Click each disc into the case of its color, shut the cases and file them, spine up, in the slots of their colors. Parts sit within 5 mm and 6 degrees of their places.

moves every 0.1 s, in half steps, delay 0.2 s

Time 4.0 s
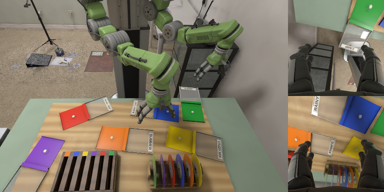C548 R518637340500600500598500522126t518426647i518574647m482574647r482426647e474590402 L596637408500600500402500478126t518574647i518426647m482426647r482574647e546600460

L498498502
hold
hold
R503482474483486504500t500502500i500499500m500499500r500501500 Lt500498500i500502500m500502500r500498500
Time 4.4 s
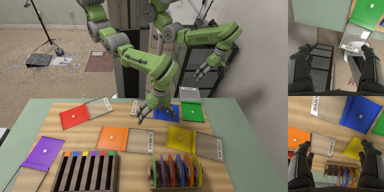C548 R518637341500600500598500522126t518426647i518574647m482574647r482426647e474590402 L596637408500600500402500478126t518574647i518426647m482426647r482574647e546600460

R508462444465472509500 Lt500493500i500507500m500507500r500493500
R509446427452462513500t500505502i500492503m500492503r500508503 Lt500488500i500512500m500512500r500488500
R508442420448458517500t500502500i500498500m500498500r500502500 Lt500489500i500511500m500511500r500489500
R506438416446456521500t500501500i500498500m500498500r500502500 Lt500492500i500511500m500511500r500489500
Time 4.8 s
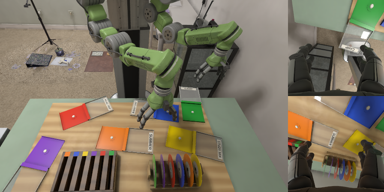C548 R520631330496598479592512537126t518429647i518571647m482571647r482429647e476590402 L596637408500600500402500478117t518566647i518434647m482434647r482566647e546600460

R502440418447456527500t500505501i500493502m500493502r500507502 Lt500494500i500511500m500511500r500489500
R498444419447456531500t500500499i500501499m500501499r500499499 Lt500495500i500511500m500511500r500489500
R496446421448458535500t500503501i500495501m500495501r500505501 Lt500495500i500511500m500511500r500489500
R494450423450460539500t500498499i500503498m500503498r500497498 Lt500493500i500511500m500511500r500489500
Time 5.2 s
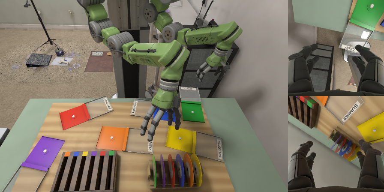C548 R521618311492582443571545554117t518433648i518566649m482566649r482434649e479591403 L596637408500600500402500478093t518556647i518448647m482448647r482552647e546600460

R491450427449460543500t500503500i500498500m500498500r500502500 Lt500492500i500511500m500511500r500489500
R489456433449460547500t500498499i500503499m500503499r500497499 Lt500491500i500512500m500512500r500488500
R488460437451462549500 L496496500498504500500t500491500i500512500m500512500r500488500
R486464440452464554500i500503499m500503499r500497499 L493490489494522495500t500491500i500512500m500512500r500488500
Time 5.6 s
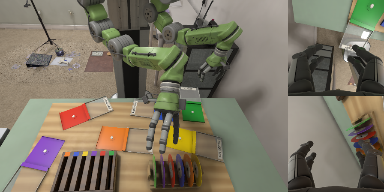C548 R520607294492553416536580548117t518433647i518566648m482566648r482434648e477595404 L596638408500600500402500478070t518547647i518461647m482461647r482539647e546601460

R485470446454464556500 L488486477491542493500t500492500i500512500m500512500r500488500
R486476454454464558500e484522502 L478484460489558491500t500489500i500513500m500513500r500487500e501526490
R486482462456464562500e481514504 L465482444487568491500t500488500i500513500m500513500r500487500e504530484
R485488470457464564500 L456484433485572490500t500487500i500506500m500506500r500494500e502522484
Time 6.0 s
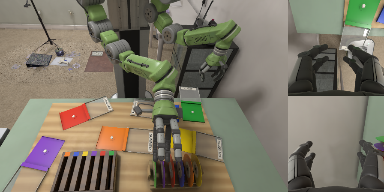C548 R518599282501521402489597521123t518431647i518569647m482569647r482431647e473601404 L594635403503600494400504506044t518536647i518475647m482475647r482525647e545604460

R484496476457464564500e476518502 L453488429485572488500t500487500i500506500m500506500r500494500e497512486
R483508484459464564500 L449490425485570486500t500493499i500503499m500503499r500497499e496508483
R482516494461464566500 L448490422485570484500t500497498i500509497m500509497r500491497e498512478
R480524502463464567500 L444492420486570482500t500497500i500501500m500501500r500499500
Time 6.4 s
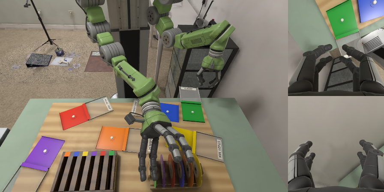C548 R516597276522497403444581485123t518431647i518569647m482569647r482431647e465604405 L585633387505598481418515555020t518520647i518484647m482484647r482516647e545607457

R477524508463464567500e458486494 L444494420486570480500t500498500i500502500m500502500r500498500
R474524516463462565500e459480492 L444494418486570478500t500494499i500506498m500506498r500494498
R469524525462462562500 L442496416486570477500t500499500i500498500m500498500r500502500
R467526533462460560500 L440496414486568475500t500499500i500501500m500501500r500499500
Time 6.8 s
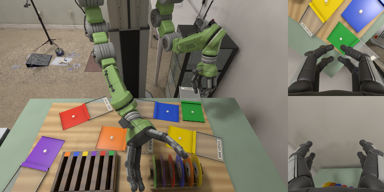C548 R513602277550489414422538450123t518431647i518569647m482569647r482431647e456602404 L573631369506595469459531586013t518517646i518488646m482488646r482512646e545612450

R464516541458460558500 L438496413487566473500t500500501i500495502m500495502r500505502
R461514546456460556500 L438498413487566469500i500497501m500497501r500503501
R457512552454460556500 L438500413485566468500
R452512554452458555500 L440502416485564466500
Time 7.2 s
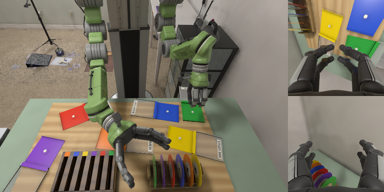C548 R507607286576494435435486425123t518431647i518569647m482569647r482431647e447604403 L560631349507590457512542590013t518516646i518486646m482486646r482514646e543616440

R450512557452458554500e466486482 L440504416485564464500e490504479
R446514559454458554500 L438504415486562460500
R444514559454458554500 L436504417486560458500
R442518556456456554500 L436508419486560458500
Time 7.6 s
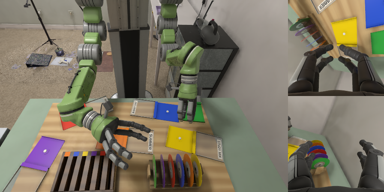C548 R497611299591510460473440424123t518431647i518569647m482569647r482431647e440602401 L547632330507584446561539569014t518515647i518485647m482485647r482515647e539616432

R440518556458456554500 L436510421486560458500
R438518552460454554500 L435512427486558456500
R439518550463452553500 L436514437486556456500
R439514546465452553500 L444516456488546463500
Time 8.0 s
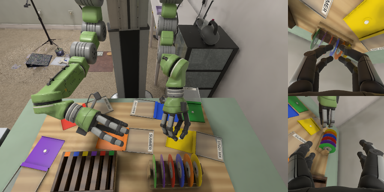C548 R484616311591538481523419447123t518431647i518569647m482569647r482431647e435599399 L532634312506576435593519531014t518515647i518485647m482485647r482515647e533615424

R441512542467454551500 L456514474491534473500
R452508533474458542500 L477508490493520485500
R467504525481468532500
R485500513488482519500
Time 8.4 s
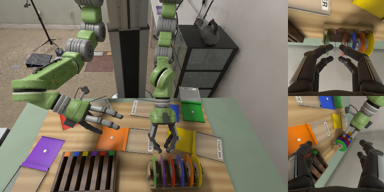C548 R472620319578563495560423477123t518431647i518569647m482569647r482431647e433595398 L523636305504571430600500505014t518515647i518485647m482485647r482515647e530615422

R497498506
Le501506492
hold
hold
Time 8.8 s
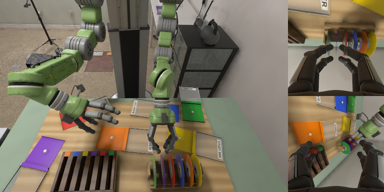C548 R469621321571571499570430489123t518431647i518569647m482569647r482431647e434593397 L523636305503570429600499504014t518515647i518485647m482485647r482515647e530616422

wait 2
R502496504 L502498504
R503496506 L504496504
L504496504
hold
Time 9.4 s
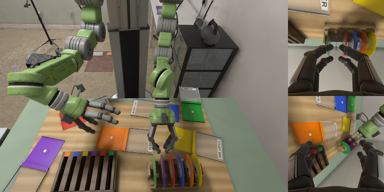C548 R469621321571571499570430489123t518431647i518569647m482569647r482431647e434593397 L523636305503570429600500504014t518515647i518485647m482485647r482515647e530616422

hold
L501512488
L502526476502500502500
L504528476
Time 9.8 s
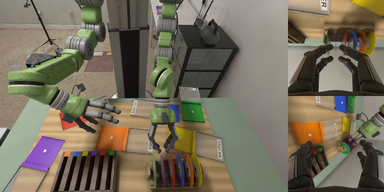C548 R469621321571571499570430489123t518431647i518569647m482569647r482431647e434593397 L523636305503570429600500504014t518515647i518485647m482485647r482515647e530616422

L504520482
L503514488
L501506494t500497500i500503500m500503500r500497500
Lt500495500i500505500m500505500r500495500
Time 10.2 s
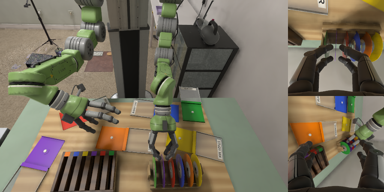C548 R469621321571571499570430489123t518431647i518569647m482569647r482431647e434593397 L523642300503571430600500504014t518515647i518485647m482485647r482515647e530615419

Lt500495500i500505500m500505500
L502500502t500495500i500505500m500505500r500495500
Lt500495500i500505500m500505500r500495500
Lt500495500i500505500m500505500r500495500
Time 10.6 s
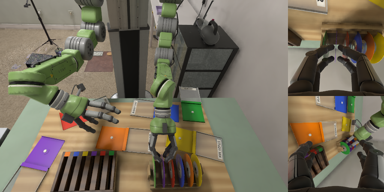C548 R469620321571571499570430489123t518431647i518569647m482569647r482431647e434593397 L523643299503571430600500504005t518510647i518490647m482490647r482511647e530615418

Lt500498499i500503499m500503499r500497499
Lt500495497i500508496m500508496r500492496
Lt500491495i500514493m500514493r500486493
Lt500489495i500515492m500516492r500485492
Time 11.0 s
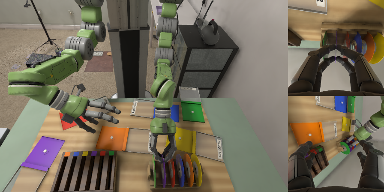C548 R469621321571571499570430489123t518431647i518569647m482569647r482431647e434593397 L523643299503571430600500504000t518507647i518493647m482493647r482507647e530615418

Lt500490495m500515492
hold
L500496502
L500488502
L502478502
L502468502
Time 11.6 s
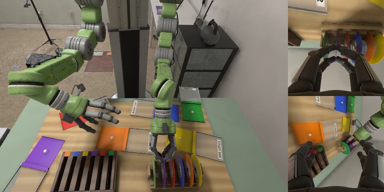C548 R469621321571571499570430489123t518431647i518569647m482569647r482431647e434593397 L523643299503571430600500504000t518506646i518494646m482494646r482506646e530615418

L502460502
L502456502
L501456506
L499452526
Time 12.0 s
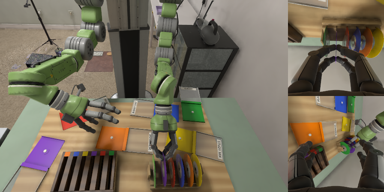C548 R469621321571571499570430489123t518431647i518569647m482569647r482431647e434593397 L523636299503571430600500504000t518506646i518494646m482494646r482506646e530612417

L499448548
L500442562496502500500
L501438570494504499500e502520536
L497438586489502505500e503528551
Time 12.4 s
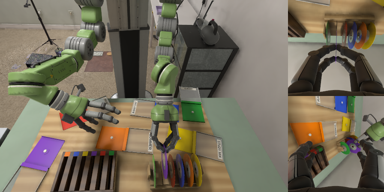C548 R469621321571571499570430489123t518431647i518569647m482569647r482431647e434593397 L523625305503571429600500504000t518506646i518494646m482494646r482506646e530613421

L486446597487498513500e503534569
L462468601481492526500e499542590
L436494594476486540500
L413518566475486552500
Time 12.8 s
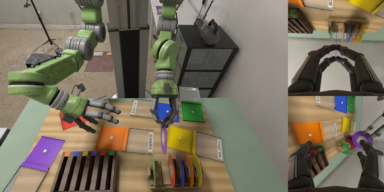C548 R469620321571571499570430489123t518431647i518569647m482569647r482431647e434593397 L521613324498564423600507504000t518506646i518494646m482494646r482506646e531621436

R500494500500500500500 L396534536476488558500
R495478491506500501500 L389540507478492558500
R494462483510500501500 L391538489480496554500
R509480487 L411528483483500547500
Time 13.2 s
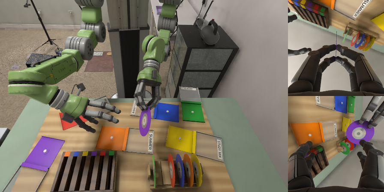C548 R469620321571571500570430489123t518431647i518569647m482569647r482431647e434591395 L501617335486546412589544509000t518506646i518494646m482494646r482506646e530629453

R527510495504500500500 L437520486488502537500
R524514502 L469508493492502521500
R512502503
R504498504 L500500504500502502500
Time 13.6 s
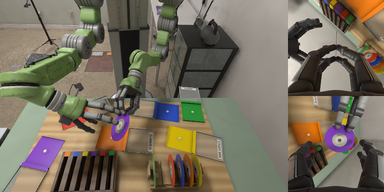C548 R471618319571571503570431485123t518431647i518569647m482569647r482431647e435588392 L484622331475531408571570504000t518506646i518494646m482494646r482506646e529631454

hold
hold
hold
hold
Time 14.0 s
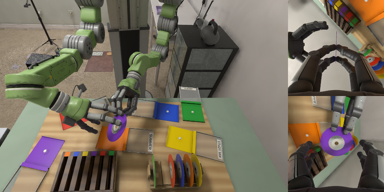C548 R472618319571571503570431485123t518431647i518569647m482569647r482431647e435589392 L483622331474530408570571503000t518506646i518494646m482494646r482506646e529631454

hold
L502498500
hold
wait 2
R518512504500498498500
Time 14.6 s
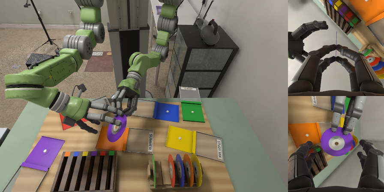C548 R472618319571571503570430485123t518431647i518569647m482569647r482431647e435589392 L483622331474530408570571503000t518506646i518494646m482494646r482506646e529631454

R532526503502498498500
R534528503502498500500
R528520503t500504500i500498500m500498500r500502500
R520514504500498500500t500506500i500495500m500495500r500505500
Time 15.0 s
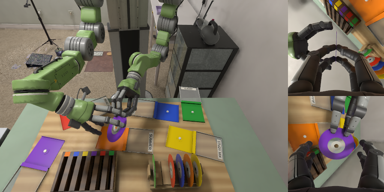C548 R477622319571570505570430485123t518431647i518569647m482569647r482431647e437591392 L483622331474530408570571503000t518506646i518494646m482494646r482506646e529631454

R512508503
Rt500502500i500499500m500499500r500501500
Rt500502501i500495501m500495501r500505501
Rt500499500i500498500m500498500r500502500
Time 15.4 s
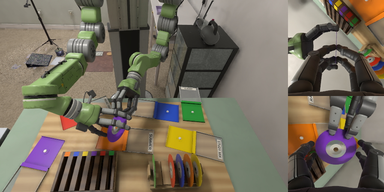C548 R479625319571570506570430486112t518437647i518564647m482564647r482436647e438592392 L483622331474530408570571503000t518506646i518494646m482494646r482506646e529631454

Rt500504500i500493500m500493500r500507500
Rt500509499i500491499m500491499r500509499
Rt500502500i500497500m500497500r500503500
Rt500501500i500495501m500496501r500505501
Rt500501501i500495502
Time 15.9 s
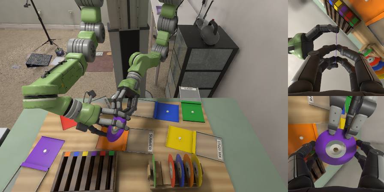C548 R479625319571570506570430486103t518440647i518559646m482559646r482441646e438592392 L483622331474530408570571503000t518506646i518494646m482494646r482506646e529631454

hold
Rt500502501i500496501
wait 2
Lt500495498i500507497m500507497r500493497
Lt500499500i500501500m500501500r500499500
Lt500501500i500499500m500499500r500501500
Lt500502500i500499500m500499500r500501500
Lt500502499i500498499m500498499r500502499
Lt500502500i500497500m500498500r500503500
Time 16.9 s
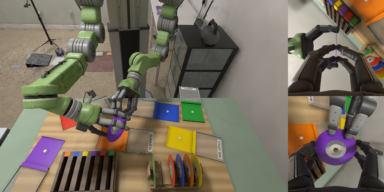C548 R479625319571570506570430486103t519440647i518559647m482559647r482440647e438592392 L483622331474530408570571503000t518508646i518492646m482492646r482508646e529631454

Lt500505500i500494500m500494500r500506500
Lt500505501
Li500496500r500504500
Lt500502500
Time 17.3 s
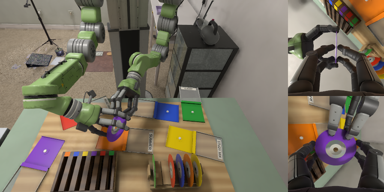C548 R479625319571570506570430486103t519440647i518559647m482559647r482440647e438592392 L483622331474530408570571503009t518513646i518488646m482488646r482513646e529631454

L503498510
L506494521m500499501
R482498502500500504500 L509488533
R450498499501502512500 L512484541m500499500
R418502496500502520500 L529488535500500496500
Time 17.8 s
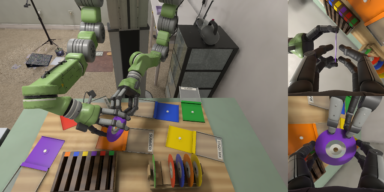C548 R479625319571570506570430486103t519440647i518559647m482559647r482440647e437592392 L484621333474530408570571503013t518515646i518486646m482485647r482514646e531631457

R400508494500502524500 L557494516503500490500
R392516493499500528500 L583502492506500481500
R394522491499500530500 L599506474511500471500
R395526489497502530500 L605510460516500463500
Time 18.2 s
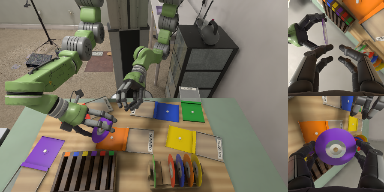C548 R461626318560580505579441485103t519440647i518559647m482559647r482440647e432588390 L492620339475533409574567504013t518515646i518486646m482485646r482514646e533631461

R396530492499502530500 L599514452518502458500
R396532492499502532500 L590520441521504456500
R399536490497502532500 L581524432523506454500
R400542492497502532500 L572532425525508452500
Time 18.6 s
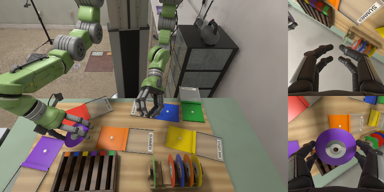C548 R437633315542591504590459485103t519440647i518559647m482559647r482440647e426587387 L514623329485549414590543509013t518515646i518486646m482485646r482514646e534628448

R402548492497502532500 L562538420525510454500
R406554491497502534500 L546542426522510462500
R412562491497502534500 L528538441517506474500
R432564495497502530500 L512528463510504485500
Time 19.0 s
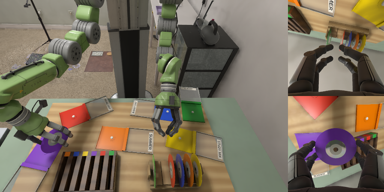C548 R415643313521598502597480484103t519440647i518559647m482559647r482440647e422592385 L529631312498566425599510507013t518515646i518486646m482485646r482514646e534620428

R458560500498502524500 L503512486
R480544500496502516500
R496520502
hold
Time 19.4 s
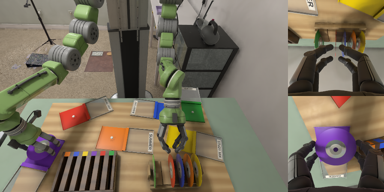C548 R401656311502600501598498482103t519440647i518559647m482559647r482440647e422598385 L532637305503571429600500504013t518515646i518486646m482485646r482514646e534617423

hold
hold
R502498502
R502500502 L500500500
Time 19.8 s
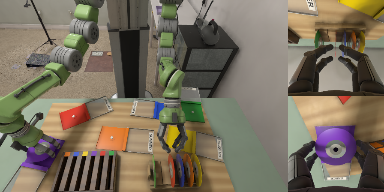C548 R401658311500600500598500482103t519440647i518559647m482559647r482440647e422599385 L532637306503570429600500504013t518515646i518486646m482485646r482514646e534617423

R502512502 L501510490
R500524502 L502522478
R500524502 L503524474
R500516502 L502520480
